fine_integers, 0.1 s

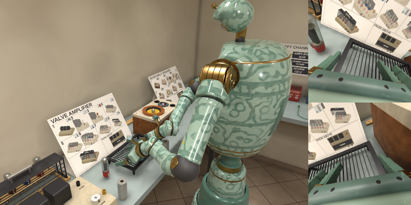R 455 117 52, 81 4 -58, -5 -99 -14, 109. L 444 293 53, 82 3 -57, 13 -98 14, 108. Base. Camera -174 968 735, 50 -77 -40, -84 -55 0
45549,11700,5152,-27030,1629,-13850,10883,44429,29307,5290,27111,2788,14255,10753,0,0,0

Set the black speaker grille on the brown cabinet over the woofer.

45424,12295,5310,-26950,1618,-13772,10781,44429,28667,5443,27009,2801,14187,10649,0,14,0
